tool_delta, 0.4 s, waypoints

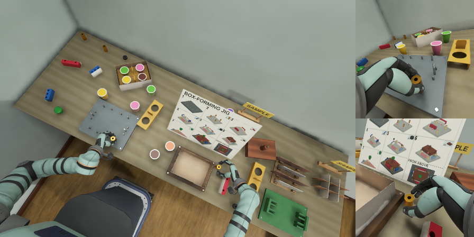R 325 926 34, -58 79 21, 33 0 94, 34, tips 13 16 104, 18 62 105, 3 63 105. L -225 899 171, 45 87 21, 35 5 -94, 14, tips 12 -25 105, 17 -51 105, 3 -52 106. Base. Camera 964, 10 95 30, 99 -11 0

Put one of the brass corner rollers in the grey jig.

R500500507500500500501t500500500i500500500m500501500 L494500509500500500486t501485496i500508497m501509496 B500500500
